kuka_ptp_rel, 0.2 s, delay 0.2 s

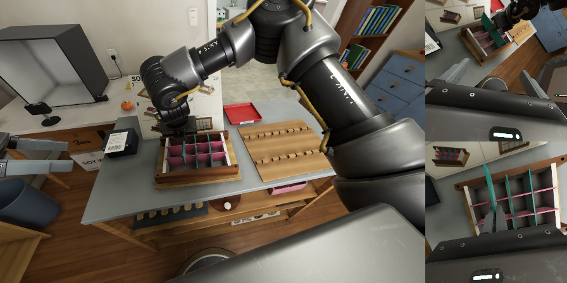R joints 116 -1 -113 102 -69 1 20, 538 -24 147, 35 -6 -93, -15 -99 1, 3. L joints 81 70 -40 138 -65 27 -54, 397 228 310, 23 -75 -63, -82 -50 29, 110. Torso joints 727. Base. Camera 127 -21 561, 65 -19 -74, -28 -96 0

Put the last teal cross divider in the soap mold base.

R: PTP_REL {A1 -0.60, A2 -0.32, A3 -0.22, A4 -0.06, A5 0.05, A6 -0.61, A7 0.26}
R: GRIP(0.5)
L: PTP_REL {A1 -0.17, A2 0.33, A3 0.08, A4 0.05, A5 0.21, A6 0.14, A7 -0.14}
